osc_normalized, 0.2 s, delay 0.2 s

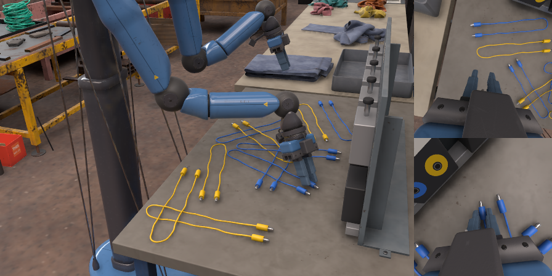R 601 -100 18, 40 -27 -87, -57 -82 0, 17. L 407 440 168, 38 3 -93, 9 -100 0, 24. Base. Camera 732 -1136 681, -35 82 -46, 93 37 -4

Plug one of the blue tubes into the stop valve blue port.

[0.000, 0.000, 0.000, 0.000, 0.000, 0.000, 1.00, 0.000, 0.000, 0.000, 0.000, 0.000, 0.000, 0.48, 0.000, 0.000, 0.000]
